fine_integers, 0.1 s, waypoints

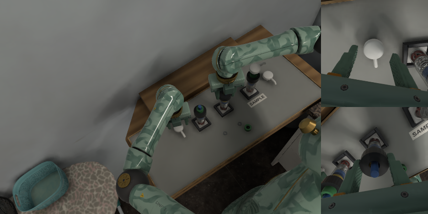R 469 -61 141, 0 0 -100, -40 -92 0, 44. L 502 137 71, 0 0 -100, -34 -94 0, 58. Base. Camera 113 248 978, 48 -9 -87, -50 -84 -19
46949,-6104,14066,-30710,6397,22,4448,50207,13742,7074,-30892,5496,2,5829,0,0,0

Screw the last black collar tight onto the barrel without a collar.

46936,-6159,13686,-28427,13266,12,3455,50321,13781,7080,-30922,5529,114,5829,7,-5,8
